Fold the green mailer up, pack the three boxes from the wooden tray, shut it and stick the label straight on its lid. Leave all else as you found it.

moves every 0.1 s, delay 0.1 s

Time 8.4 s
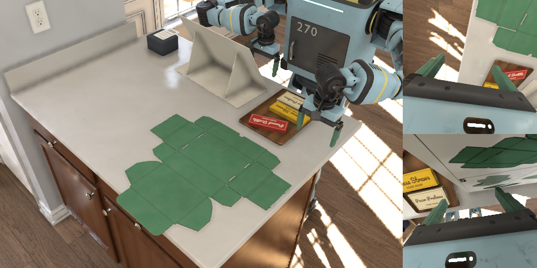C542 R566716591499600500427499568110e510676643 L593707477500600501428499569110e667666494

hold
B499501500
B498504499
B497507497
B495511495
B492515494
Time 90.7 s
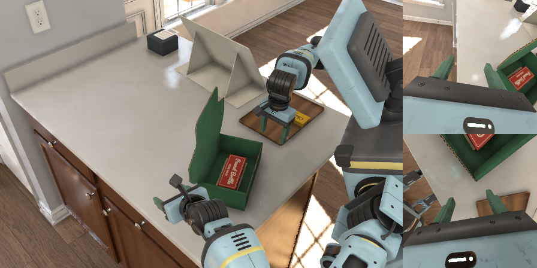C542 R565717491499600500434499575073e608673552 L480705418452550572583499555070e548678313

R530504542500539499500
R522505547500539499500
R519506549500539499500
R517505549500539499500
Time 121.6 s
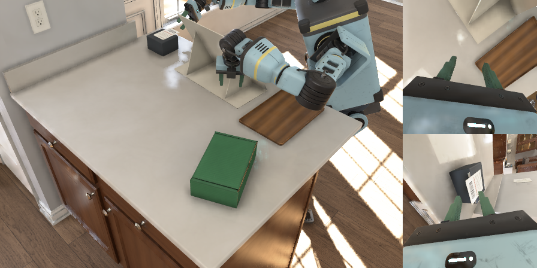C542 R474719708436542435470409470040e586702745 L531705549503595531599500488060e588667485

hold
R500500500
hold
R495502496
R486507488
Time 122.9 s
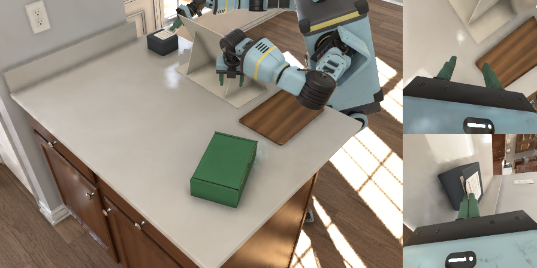C542 R463721699436541435471409471000e576702735 L531705549503595531599500488060e588667485

hold
R501504501
R501500502
R501494502
R501488501
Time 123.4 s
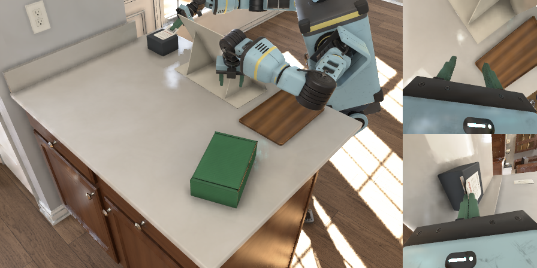C542 R463722699436541435471409471000e576702735 L531705549503595531599500488060e588667485

R501485500
R501476500
R501460500
R507459499501503500500e508479514
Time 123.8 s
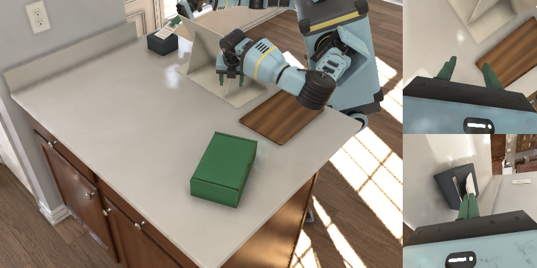C542 R464714700436542436470409470000e576699736 L531705549503595531599500488060e588667485

R517474498501508500500e523484527
R523487498500512500500
R525491497499513500500
R525493496499514501500e527481524
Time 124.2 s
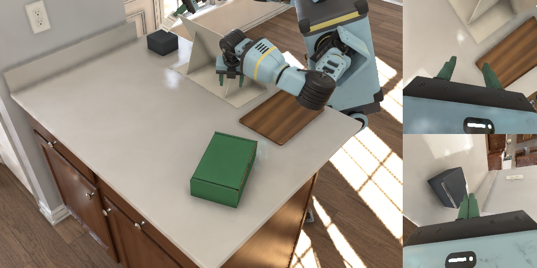C542 R470702699430543444467410473000e584692746 L531705549503595531599500488060e588667485

R525498495500514500500e524484519
R525498495499513500500e520494514
R525498496499513500500e516500510
R527499496500516499500
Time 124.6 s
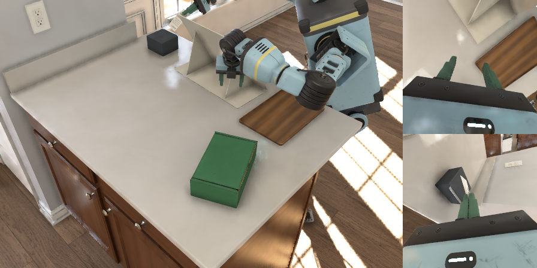C542 R481700697419542459462409481000e595686754 L531705549503595531599500488060e588667485

R531498496500519500500
R533497496500520501500
R538497495500523500500
R544497494499527500500e491496495
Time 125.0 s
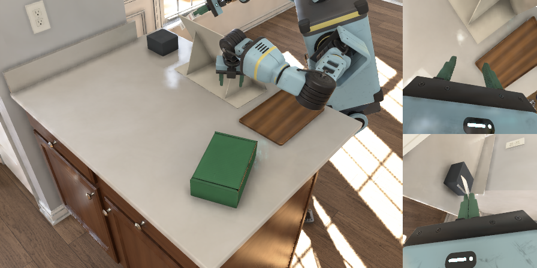C542 R495700696411542482459409491000e600688757 L531705549503595531599500488060e588667485

R547497494499529500500e482485491
R548497494500530500500e470478482
R537497495500524500500e471480482
R517499498e484489488
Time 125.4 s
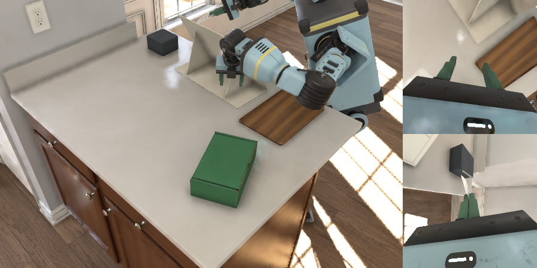C542 R515699693411542520459409510000e593683754 L531705549503595531599500488060e588667485

R504501501
R500501502501501499500
hold
hold
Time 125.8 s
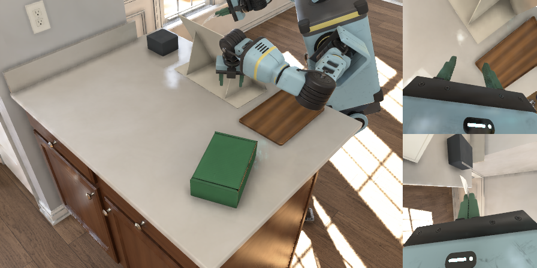C542 R520699693414542529460409513000e590680751 L531705550503595531599500488060e588667485

B497501500
B491503500
B481506499
B470509499
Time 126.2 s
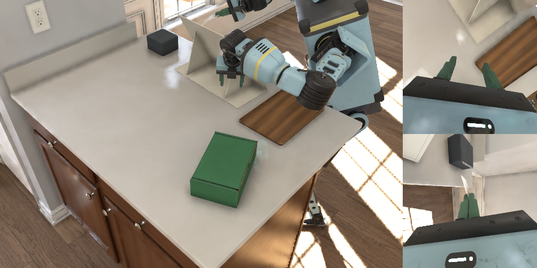C542 R521699692414542529460409513000e591680750 L531705549504595531599500488060e589667484

B461511498
B453513498
B447515498
B442517498
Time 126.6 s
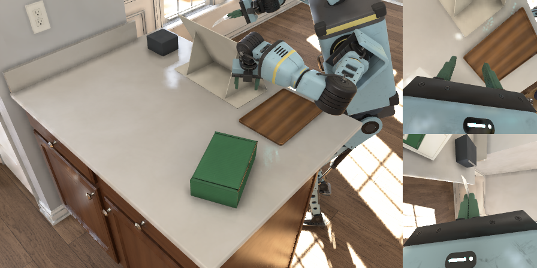C542 R537699686414542529460409513000e607680744 L547705543504595531599500488060e604667478

B439519498
B437519498
B436519497
B438518497
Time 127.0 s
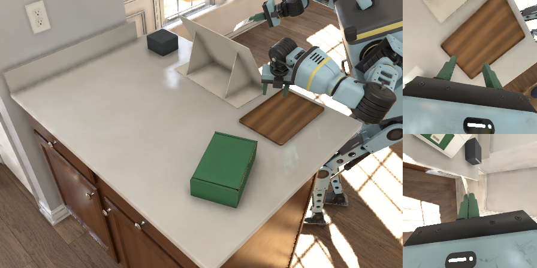C542 R563699676414542530460409513000e634680733 L573705532504595531599500487060e629667467

B441517498
B446516498
B452514498
B459512498
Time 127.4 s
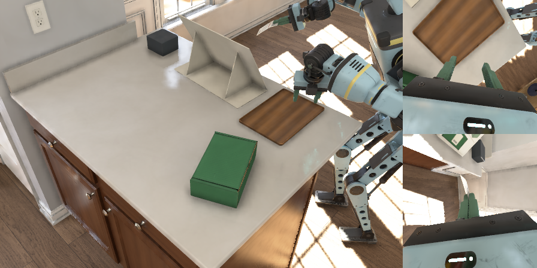C542 R590699666414542531460409514000e660680723 L598705522504595531599500487060e653667457

B468510499
B477507499
B487504500
hold
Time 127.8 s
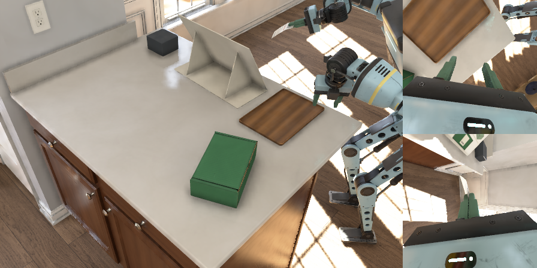C542 R604698660415542531461409514000e675680717 L612705516504595531599500486060e667667451

B500502500
B500505500
B498509500
B497512499
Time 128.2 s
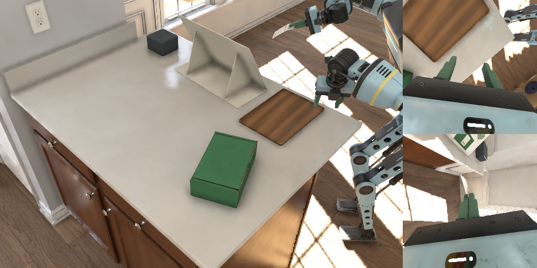C542 R604699659415542531460409514000e676680715 L612705516504595530599500486060e668667450

B496515499
B496518500
B496521500
R500500499 B496523499
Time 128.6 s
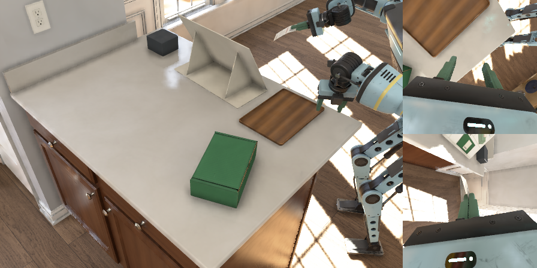C542 R605699653415542531460409514000e676680709 L613705509504595531599500486060e668667443

B495525499
B495528499
B494531499
B494532499
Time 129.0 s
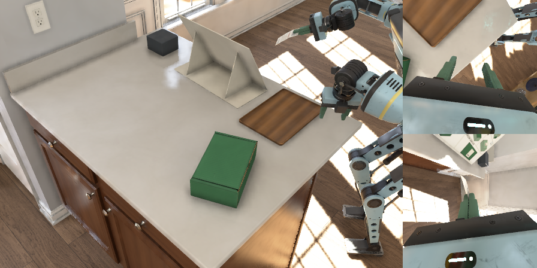C542 R606699642415542531460409514000e677680698 L613705498504595531599500486060e668667432

B494533499
B494535499
B493537499
B493538499
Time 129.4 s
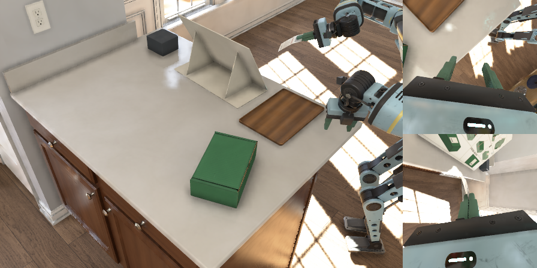C542 R607699627415542531460409514000e678680683 L613705484504595531599500485060e669667417

B493538499
B493538499
B492539499
B492539499
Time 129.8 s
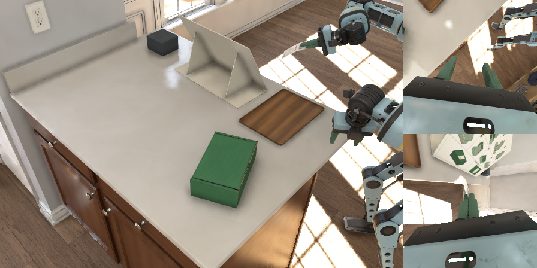C542 R608699610415542532460409514000e679680666 L614705467504595531599500485060e669667400

B493539499
B493538499
B493537498
B493536498
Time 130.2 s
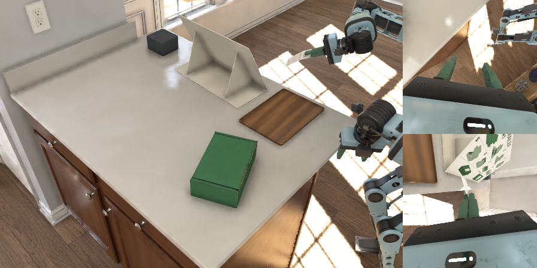C542 R609699593415542532460409514000e681680649 L614705449504595531599500485060e669667383

B494534499
B494533500
B494531499
B495529499
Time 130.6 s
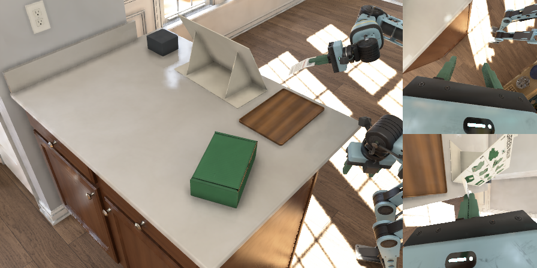C542 R610699578415542532461409515000e682680633 L615705434505595531599500485060e670667368

B495527499
B495525499
B496523499
B496520500
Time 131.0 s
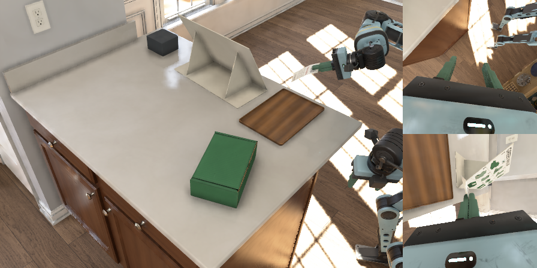C542 R611699566415542533461409515000e683680621 L615705422505595531599500484060e670667356

B497517500
B498513500
B498510499
B498508499
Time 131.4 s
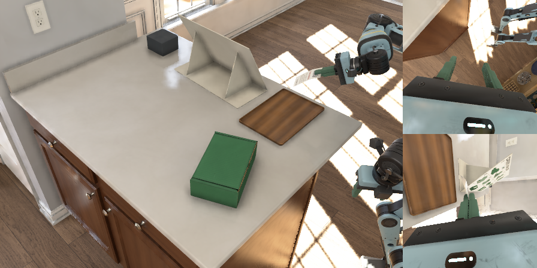C542 R611699558415542533461409515000e683680614 L615705414505595531599500484060e670667348

hold
B501502500
B506505500
B515511500
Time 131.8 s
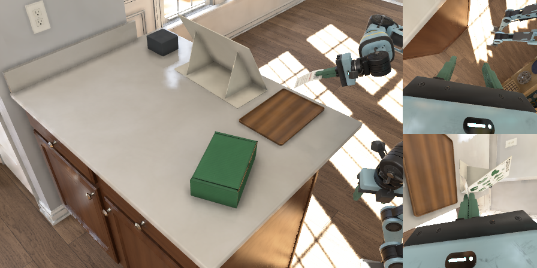C542 R611699556415542533461409515000e683680611 L615705413505595531599500484060e669667346

B525517499
B533523498
B539528498
B544532498
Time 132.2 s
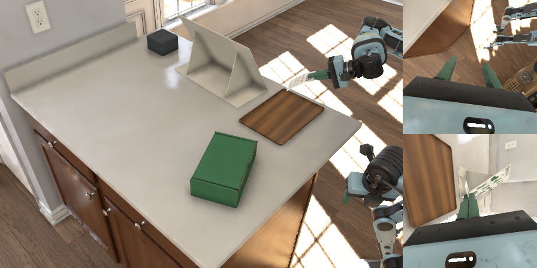C542 R601699552415542533461409515000e673680606 L604705408505595531599500484060e658667341

B546534498
B547534498
B546533498
B543530498
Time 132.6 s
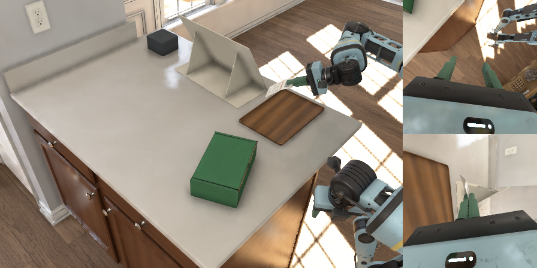C542 R579699541416542534461409515000e651680595 L581705397505595531599500483060e635667330

B538527499
B531522499
B523516499
B514510499
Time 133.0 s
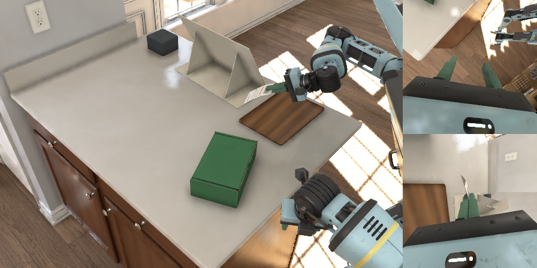C542 R560699532416542534461409515000e633680586 L562705388505595531598500483060e616667321

hold
hold
R501499497 L499499503 B500500500
R491500480 L483500515
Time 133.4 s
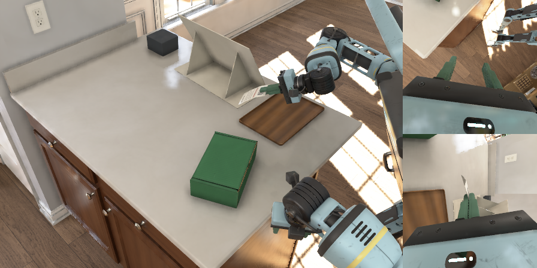C542 R556699531416542534461409515000e629680585 L558705387505595531598500482060e612667319

R480502461 L464503526
R476502453 L456504532500503500500
R478500453500499500500e460497459 L457502534500505500500e461487538
R480499453e465496458 L459501534500505500500e463489541
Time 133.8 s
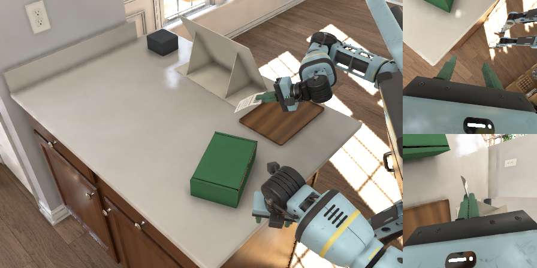C542 R549699517416542534460409515000e615681573 L546706397506595530598500481060e599664329

R480500452e469498458 L459502534500505501500e466494545
R478501452499499500500e473500457 L458503533500505501500e468498547
R478500452499498500500e477500457 L458503533500506501500e469501552
R480500456e482500460 L460502532500505501500e473503554
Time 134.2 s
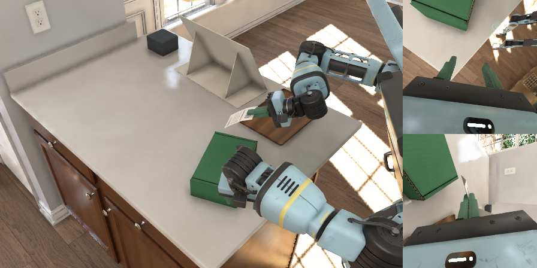C542 R540699496416542533460409515000e601680554 L527706412509595530596500473060e584660348

R482500459500499501500e485500460 L463501530500505501500e477505556
R483506461500499501500e488503462 L475501520e485504541
R484515463e491507466 L490501508
R490513475500499500500
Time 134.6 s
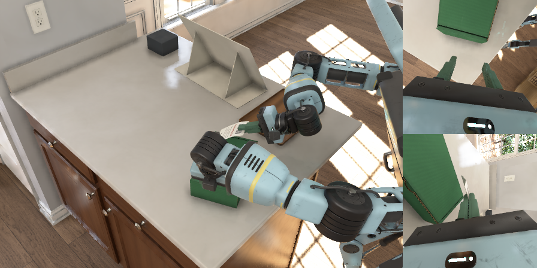C542 R532700477415542532461409515000e594680536 L513707424511595529594500466060e574662371

R496506489
L500500500500500500500
hold
hold
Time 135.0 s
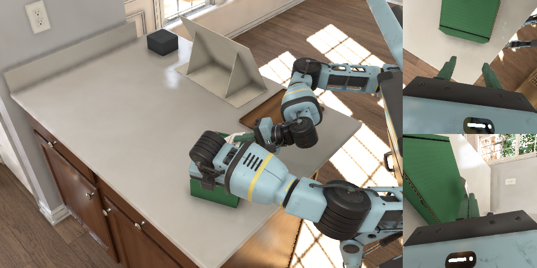C542 R529704470415542531461409515000e592682529 L512707424510595529594500466060e574662371

hold
hold
L500500499
hold
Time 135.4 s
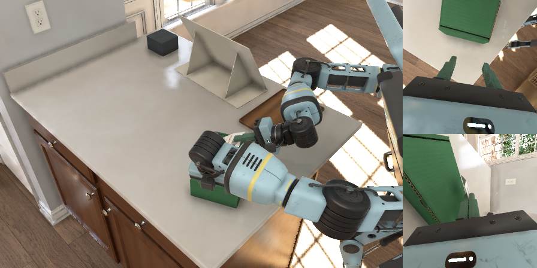C542 R529704470415542531461409515000e592682529 L512707424510595529594500466060e574662371

hold
R501507501
R502515502
R504519501500500501500
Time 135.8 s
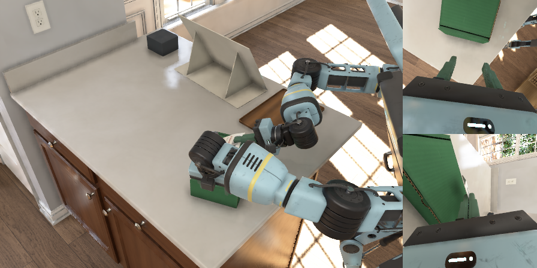C542 R529706471415542531460409515000e592683530 L512707424510595529594500466060e574662371

R505518499501500502500
R507518497501500503500
R508518497501500504500
R506517497502500504500
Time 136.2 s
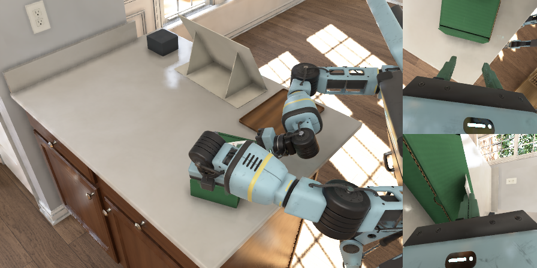C542 R532714470413539532464408514000e592688529 L512707424510595529594500466060e574662371

R504514498502500504512
R502508499
hold
hold
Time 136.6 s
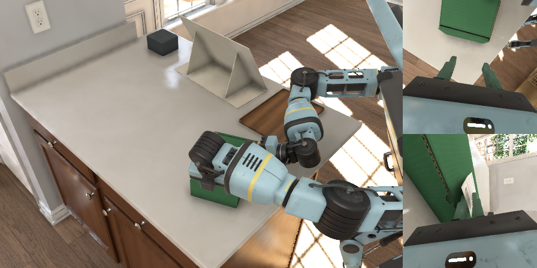C542 R533719470412534533468406512012e593692528 L512707424510595529594500466060e574662371

R501500500
R506500498
R513499495e499498497
R520497492500500500503e498497494
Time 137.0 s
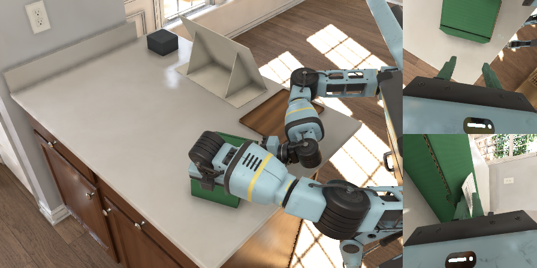C542 R535719469412534533468406512012e593692528 L512707424510595529594500466060e574662371

R523493494499500499503 L501500504
R520485509497500492500 L505504522
R514476527495501485500 L509508542
R511477538493501482500e509472541 L512510551e496500524
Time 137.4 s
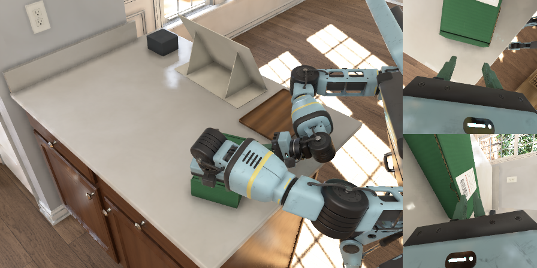C542 R544714470415542531460409514015e592690529 L514708430510595529594500466060e574663372

R510481542493500481500e514459546 L512509552500501500500e496499527
R510483542493500481500e519458547 L511509550e497502530
R511486542493500481500e522473544 L511511549e498504531
R510484542493500481500e523487541 L511509551e499504535
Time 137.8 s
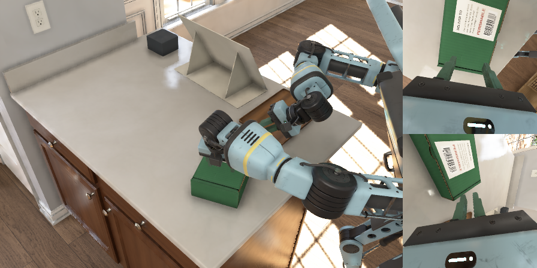C542 R549706488430567526437426523015e598676548 L519713452511595529594500465060e572663384

R510487540493500482500e522494534 L511511550e500506536
R506492525496500489500 L510521541
L507529529
R500500499 L503525514
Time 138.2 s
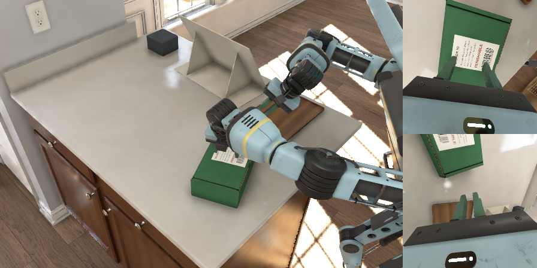C542 R552701502446582519423442528015e607671563 L524720472511595528594500465060e571666399

R499500499500501500500 L500513504
L500506500
hold
hold
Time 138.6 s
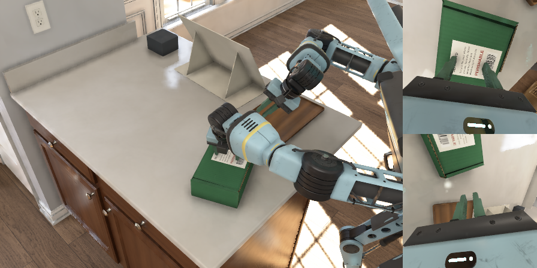C542 R552701501446582520423442529015e607672563 L524724474510595529594501465060e571670402

R499500500
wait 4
R498500501
hold
hold
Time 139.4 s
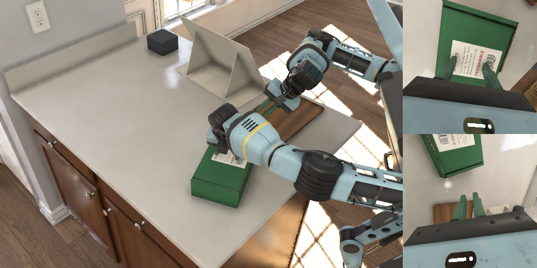C542 R552701501446582520423442529015e607672563 L524724474510595529594501466060e571670402

hold
R499501500500500500525 L500485498
L500467494e504481498
L498462480
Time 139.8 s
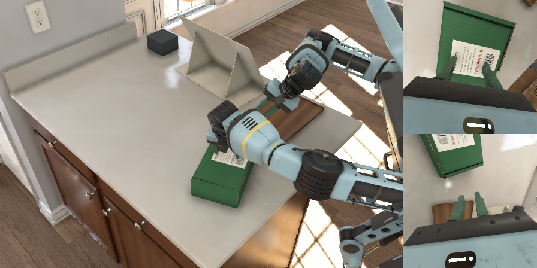C542 R552702502446582520423442529031e607672563 L524720474510595529594500465060e571669402

L498473465500500500500
L497482456
L496486454
L496487455e504492464
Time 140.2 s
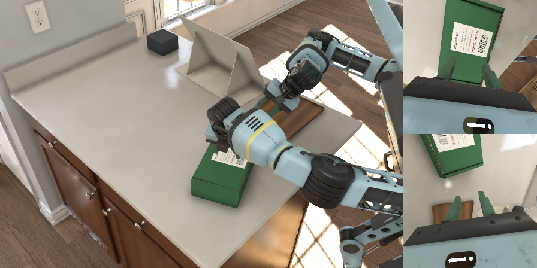C542 R552701501446582520423442529040e607672563 L523709458510595529594501465060e572662390

L497487456e506491467
L497487454e506494469
L496488457e507495472
L498495474
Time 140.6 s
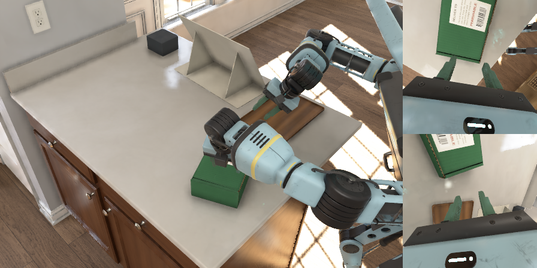C542 R552701502446582520423442529040e607672563 L521703439510595529594501465060e574659375

L499497492
hold
R500500501
hold
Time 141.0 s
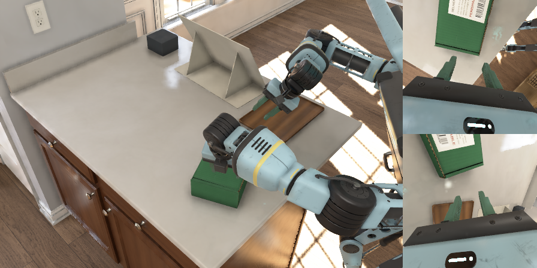C542 R552701502446582520423442529040e607672563 L521702434510595529594501465060e575658370

hold
R501500499
hold
hold
